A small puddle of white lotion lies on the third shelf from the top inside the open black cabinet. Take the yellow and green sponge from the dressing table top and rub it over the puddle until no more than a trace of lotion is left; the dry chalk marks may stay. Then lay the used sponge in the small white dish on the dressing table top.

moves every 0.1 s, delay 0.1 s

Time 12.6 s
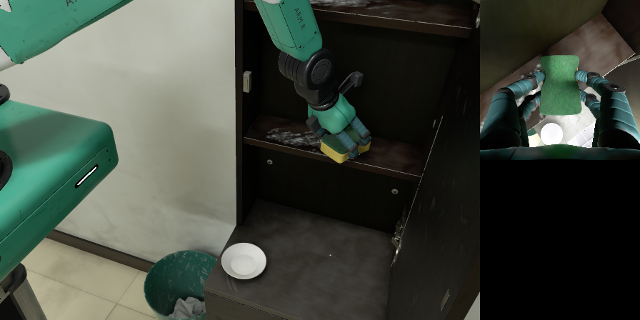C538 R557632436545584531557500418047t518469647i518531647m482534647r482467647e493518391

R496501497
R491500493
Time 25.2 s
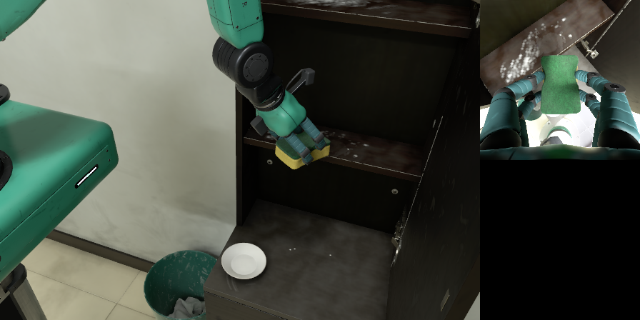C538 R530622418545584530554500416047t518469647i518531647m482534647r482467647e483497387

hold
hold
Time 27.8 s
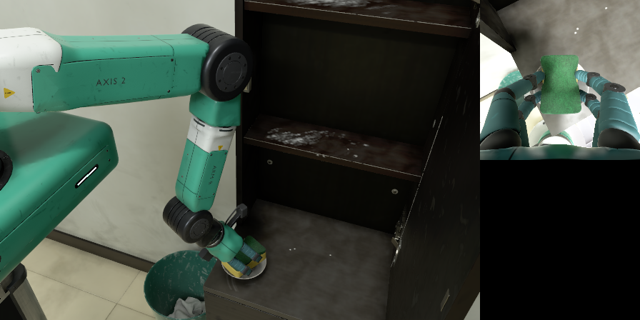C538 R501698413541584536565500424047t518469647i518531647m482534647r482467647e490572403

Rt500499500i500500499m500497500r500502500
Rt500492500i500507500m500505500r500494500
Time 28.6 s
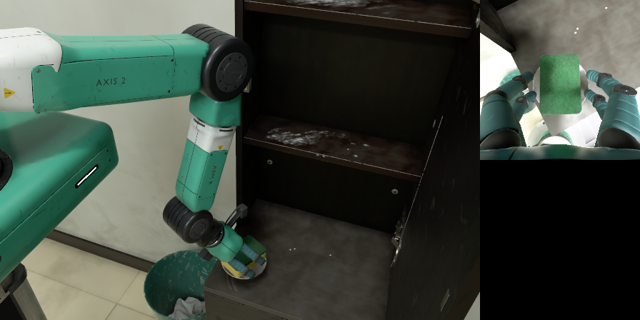C538 R501698413541584536565500424084t518450647i518550646m482550647r482450646e490572403

R500496499
R499488499
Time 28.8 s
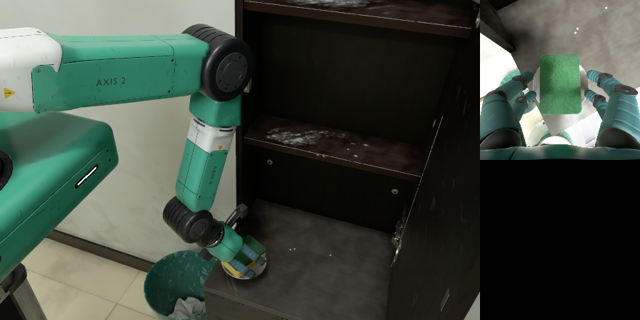C538 R501698413541584536565500424084t518450647i518550646m482550647r482450647e490572403

R498478497
R497467495
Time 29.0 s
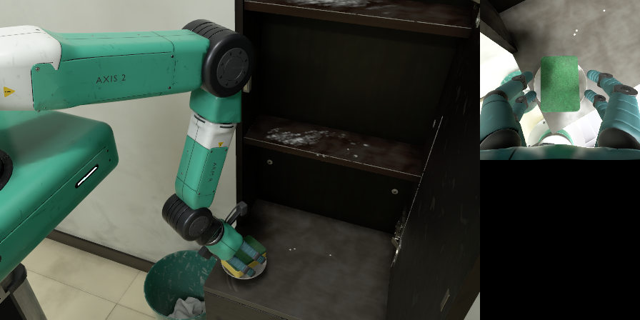C538 R501695413541584536565500424084t518450647i518550646m482550647r482450647e490571403

R498461492
R500460489
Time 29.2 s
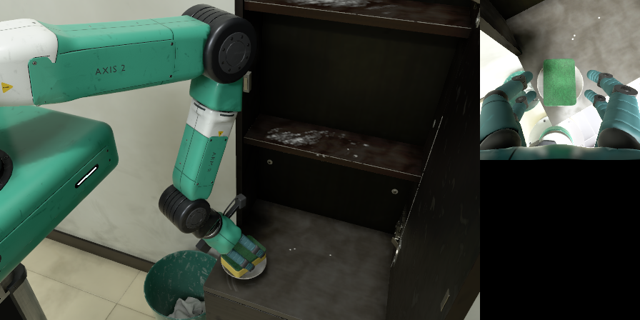C538 R500688411541584536565500424084t518450647i518550646m482550647r482450647e491565403

R502463488
R502469489
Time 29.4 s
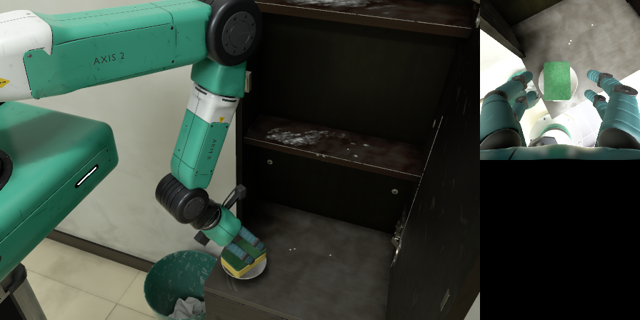C538 R501680409541584536565500424084t518450647i518550646m482550647r482450647e493557402

R502477492
R501484494
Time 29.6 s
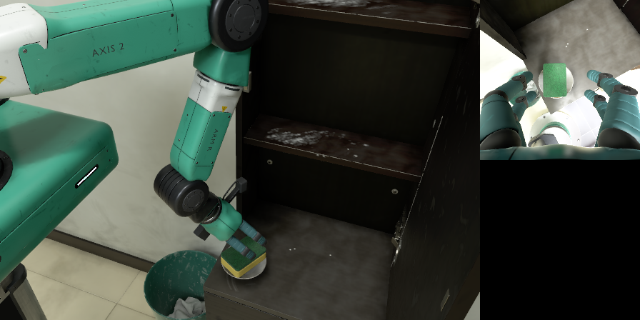C538 R501674407541584536565500424084t518450647i518550646m482550647r482450647e495551400

R501490497
hold
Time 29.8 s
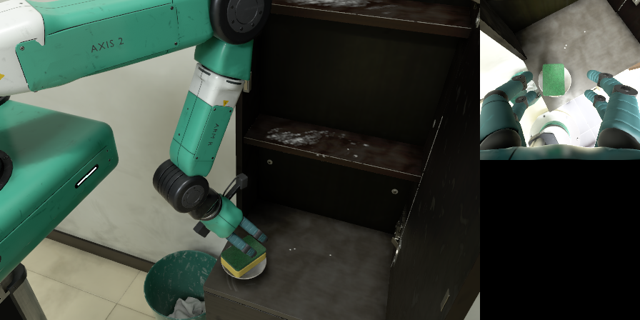C538 R501671406541584536565500424084t518450647i518550646m482550647r482450647e495547399

R500499500
hold
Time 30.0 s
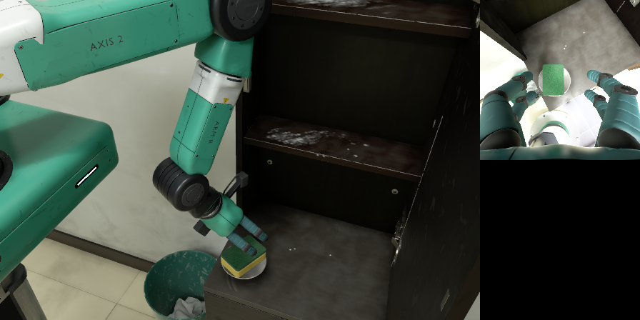C538 R501670406541584536565500424084t518450647i518550646m482550647r482450647e496546398

hold
hold
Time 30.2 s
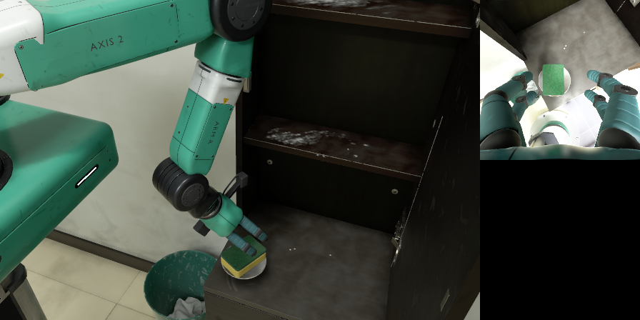C538 R501670406541584536565500424084t518450647i518550646m482550647r482450647e496546398

hold
hold
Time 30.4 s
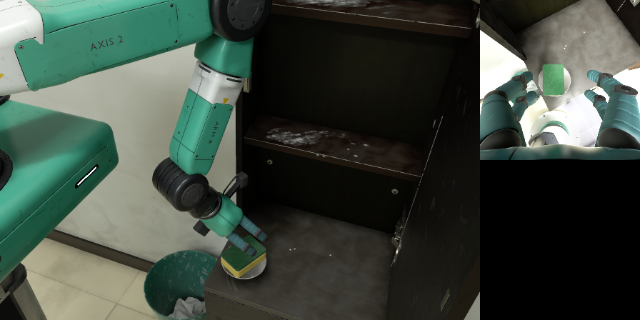C538 R501670406541584536565500424084t518450647i518550646m482550647r482450647e496546398

hold
hold
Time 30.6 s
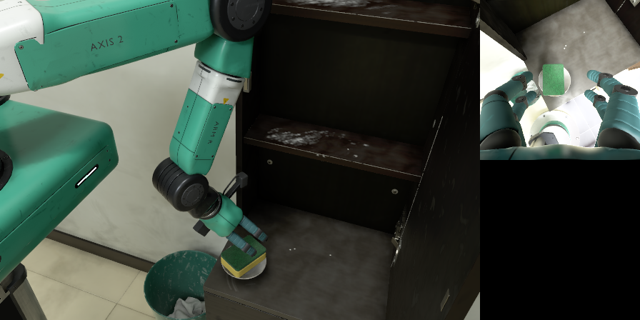C538 R501670406541584536565500424084t518450647i518550646m482550647r482450647e496546398

hold
hold
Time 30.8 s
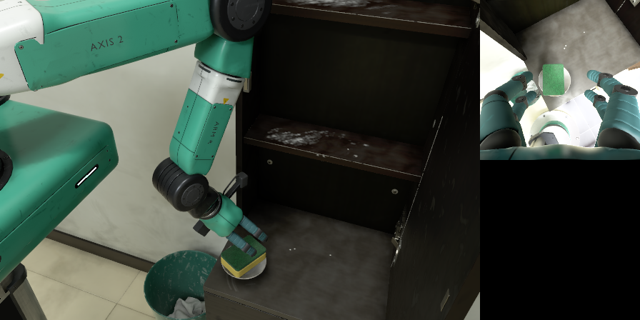C538 R501670406541584536565500424084t518450647i518550646m482550647r482450647e496546398

hold
hold
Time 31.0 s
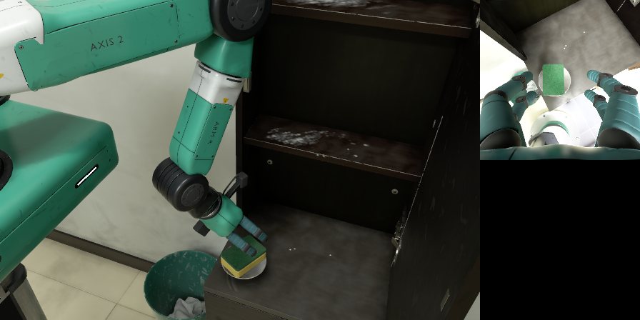C538 R501670406541584536565500424084t518450647i518550646m482550647r482450647e496546398

hold
hold
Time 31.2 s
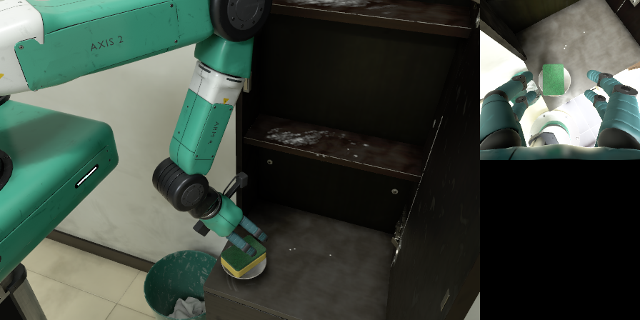C538 R501670406541584536565500424084t518450647i518550646m482550647r482450647e496546398

hold
hold
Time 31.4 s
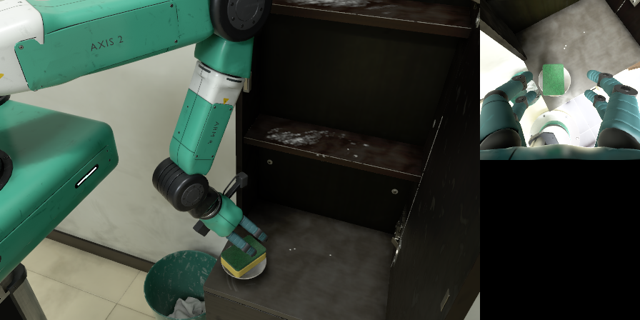C538 R501670406541584536565500424084t518450647i518550646m482550647r482450647e496546398

done
